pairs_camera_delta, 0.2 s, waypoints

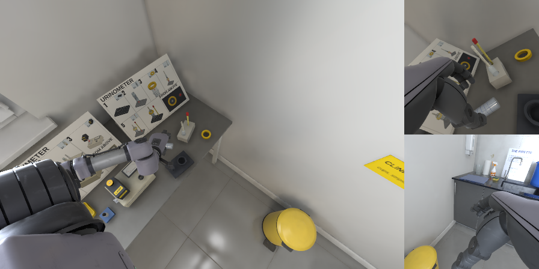R 302 561 513, 40 5 92, 85 37 -39, 96, tips 15 -12 123, 26 105 124, 5 106 125, -16 106 122, -40 102 103. L -175 50 907, -3 21 98, -17 96 -21, 64, tips 15 -7 125, 24 -86 125, 5 -86 126, -11 -40 66, -27 -38 59. Base. Head 49 64. Camera 966, 0 -44 -90

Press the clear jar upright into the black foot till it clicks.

R: position x=+0 y=+0 z=+0 rotation rx=-0.1 ry=+0.1 rz=+0.0 | L: position x=-50 y=-14 z=+7 rotation rx=+1.1 ry=-1.3 rz=-1.6 grip=-1 thumb thumb_x=+0 thumb_y=+0 thumb_z=+0 index index_x=+0 index_y=-1 index_z=+0 middle middle_x=+0 middle_y=+0 middle_z=+0 ring ring_x=+0 ring_y=+0 ring_z=+0 little little_x=+0 little_y=+0 little_z=+0 | base forward=+0 left=+0 turn_left=+0.0
